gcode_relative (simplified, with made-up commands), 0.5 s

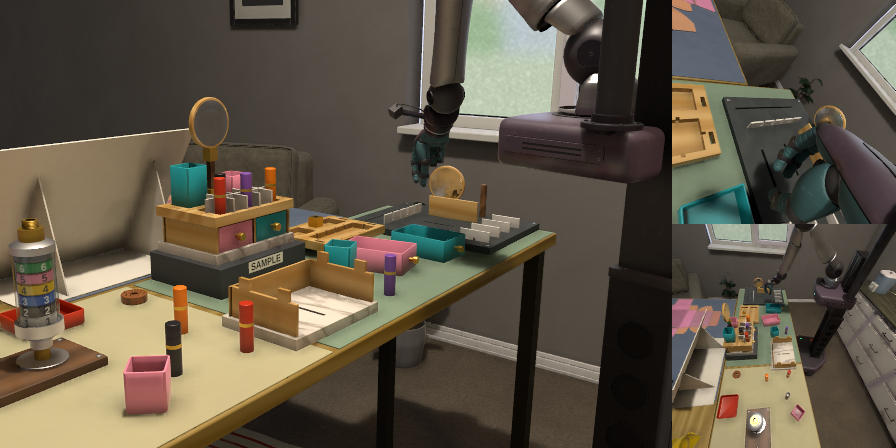R 522 -67 145, 4 -1 -100, 81 -58 4, 19, tips 15 30 124, 23 63 125, 6 63 126, -10 41 66, -21 39 59. Base. Camera -621 1187 452, 73 -64 -24, -65 -76 1

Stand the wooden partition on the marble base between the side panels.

G91 G1 X34.3 Y-88.6 Z-1.5 A-0.2 B0.5 C-20.7 S18.5
